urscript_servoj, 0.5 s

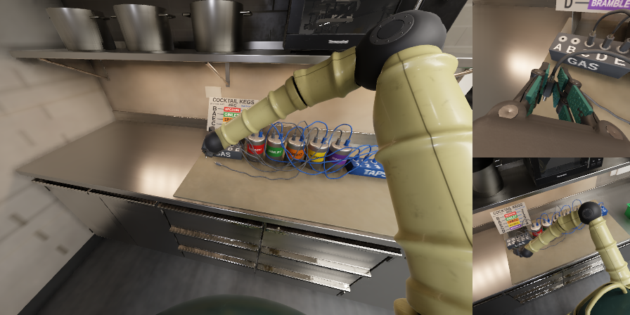R joints 127 3 50 104 52 35 134, 786 238 156, 68 38 -63, 15 -91 -39, 18. Torso joints 660. Base. Camera 137 11 603, 80 10 -60, 13 -99 0
servoj([2.2196, 0.0444, 0.8772, 1.8194, 0.9069, 0.6161, 2.3349])
rq_move(214)
set_torso([0.660])
set_base([0.000, 0.000, 0.0000])

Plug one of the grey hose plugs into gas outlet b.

servoj([2.1413, -0.0193, 0.8637, 1.7762, 0.5452, 0.9315, 2.4812])
rq_move(254)
set_base([0.000, 0.000, 0.0004])
